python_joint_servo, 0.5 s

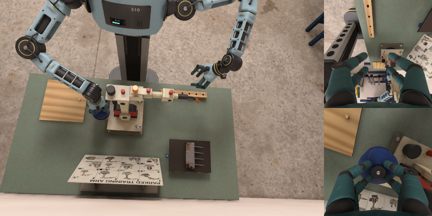R joints 61 40 -94 101 -118 73 134, 406 -138 136, 0 -1 -100, -38 92 0, 24, tips 19 -21 131, 19 19 131, -19 21 131, -19 -21 131. L joints 45 117 -70 127 -52 60 -5, 275 352 320, 0 -50 -86, 100 0 0, 44, tips 18 31 131, 19 -30 131, -19 -31 131, -19 30 131. Torso joints 812. Base. Camera 797 97 1325, -33 9 -94, -5 99 11
right.servo_j([1.058, 0.696, -1.643, 1.771, -2.055, 1.277, 2.343])
right.gripper.move(0.024)
right.move_thumb(0.019, -0.021, 0.131)
right.move_index(0.019, 0.019, 0.131)
right.move_middle(-0.019, 0.021, 0.131)
right.move_ring(-0.019, -0.021, 0.131)
left.servo_j([0.791, 2.049, -1.219, 2.213, -0.906, 1.049, -0.091])
left.gripper.move(0.044)
left.move_thumb(0.018, 0.031, 0.131)
left.move_index(0.019, -0.030, 0.131)
left.move_middle(-0.019, -0.031, 0.131)
left.move_ring(-0.019, 0.030, 0.131)
torso.move(0.812)
base.move(0.000, 0.000, 0.000)

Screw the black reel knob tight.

right.servo_j([1.166, 0.878, -1.548, 2.016, -1.956, 1.388, 2.326])
right.gripper.move(0.045)
right.move_thumb(0.019, -0.030, 0.131)
right.move_index(0.019, 0.031, 0.131)
right.move_middle(-0.019, 0.030, 0.131)
right.move_ring(-0.019, -0.030, 0.131)
left.servo_j([0.791, 2.051, -1.219, 2.214, -0.906, 1.049, -0.092])
left.gripper.move(0.045)
left.move_thumb(0.018, 0.030, 0.131)
base.move(0.000, 0.000, 0.001)
